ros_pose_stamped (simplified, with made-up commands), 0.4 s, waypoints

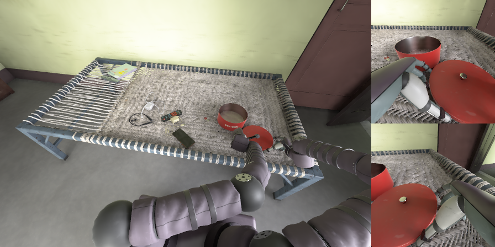R 636 -418 451, 33 47 -82, 83 -56 2, 82, tips 15 -25 137, 15 110 140, 7 35 80, -9 32 70, -22 32 63. L 652 -269 451, 23 -53 -82, -93 -37 -2, 81, tips 16 23 137, 15 -110 140, 6 -35 80, -9 -32 70, -22 -32 62. Camera 48 11 1265, 63 12 -77, 18 -98 0
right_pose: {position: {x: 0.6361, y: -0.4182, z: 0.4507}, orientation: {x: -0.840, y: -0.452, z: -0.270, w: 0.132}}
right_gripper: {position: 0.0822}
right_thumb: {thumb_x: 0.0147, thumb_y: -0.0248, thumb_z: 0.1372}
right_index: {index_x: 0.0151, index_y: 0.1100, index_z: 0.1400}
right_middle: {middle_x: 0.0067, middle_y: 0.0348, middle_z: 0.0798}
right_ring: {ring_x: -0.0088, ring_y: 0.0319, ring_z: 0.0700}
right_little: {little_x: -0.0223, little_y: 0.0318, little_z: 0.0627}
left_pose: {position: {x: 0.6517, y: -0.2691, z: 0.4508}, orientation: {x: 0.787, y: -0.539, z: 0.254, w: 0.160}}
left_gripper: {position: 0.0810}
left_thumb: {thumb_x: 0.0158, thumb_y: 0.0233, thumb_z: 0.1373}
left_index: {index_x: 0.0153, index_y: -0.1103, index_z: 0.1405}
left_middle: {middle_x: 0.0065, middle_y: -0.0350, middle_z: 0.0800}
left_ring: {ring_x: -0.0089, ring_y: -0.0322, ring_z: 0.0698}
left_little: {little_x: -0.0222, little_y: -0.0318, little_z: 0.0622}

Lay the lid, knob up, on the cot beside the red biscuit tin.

right_pose: {position: {x: 0.6356, y: -0.4147, z: 0.4354}, orientation: {x: -0.837, y: -0.457, z: -0.270, w: 0.134}}
right_gripper: {position: 0.0673}
right_thumb: {thumb_x: 0.0149, thumb_y: -0.0239, thumb_z: 0.1376}
right_index: {index_x: 0.0170, index_y: 0.1022, index_z: 0.1419}
right_middle: {middle_x: 0.0068, middle_y: 0.0348, middle_z: 0.0799}
right_ring: {ring_x: -0.0089, ring_y: 0.0323, ring_z: 0.0694}
right_little: {little_x: -0.0222, little_y: 0.0318, little_z: 0.0619}
left_pose: {position: {x: 0.6517, y: -0.2721, z: 0.4370}, orientation: {x: 0.784, y: -0.544, z: 0.255, w: 0.158}}
left_gripper: {position: 0.0664}
left_thumb: {thumb_x: 0.0178, thumb_y: 0.0203, thumb_z: 0.1382}
left_index: {index_x: 0.0163, index_y: -0.1023, index_z: 0.1425}
left_middle: {middle_x: 0.0063, middle_y: -0.0347, middle_z: 0.0799}
left_ring: {ring_x: -0.0089, ring_y: -0.0322, ring_z: 0.0699}
left_little: {little_x: -0.0224, little_y: -0.0321, little_z: 0.0621}
